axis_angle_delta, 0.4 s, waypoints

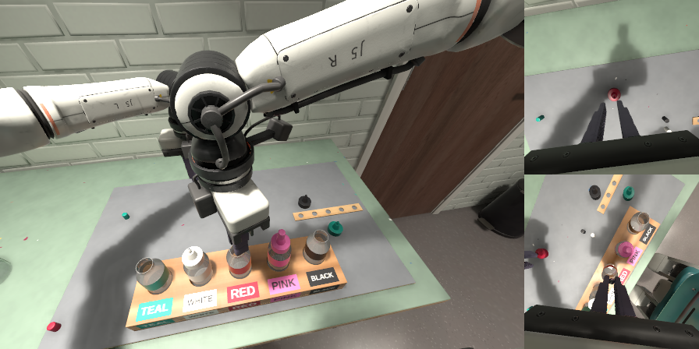R 330 -4 158, -1 -1 -100, -94 -34 1, 12. L 568 78 79, -1 1 -100, 0 -100 -1, 26. Base. Camera 151 -14 489, 71 -13 -69, -18 -98 0

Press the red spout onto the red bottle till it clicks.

right position: 0.3 0.4 -1.8; rotation: 0.89 -0.46 0.02 0.5; gripper: 0.0
left position: 1.4 -0.8 -0.7; rotation: -0.17 -0.99 0.01 0.7
base: 0.0 0.0 0.0
